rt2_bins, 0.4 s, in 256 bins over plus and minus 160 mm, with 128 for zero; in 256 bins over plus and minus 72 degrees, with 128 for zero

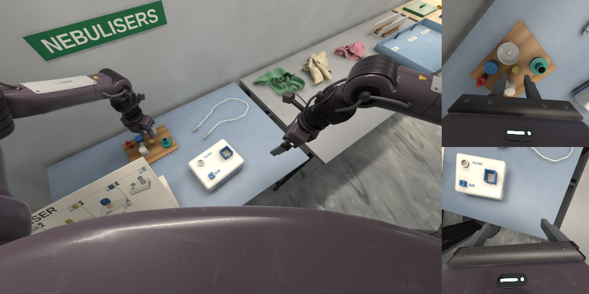R 414 -215 1040, 16 22 -96, 80 -60 0, 110. L 543 320 888, 0 0 -100, -24 -97 0, 38. Base. Camera 122 -1 1528, 48 -1 -88, -2 -100 0

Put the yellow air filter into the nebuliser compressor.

0 128 128 128 128 128 128 0 127 128 109 128 128 128 168 128 128 128
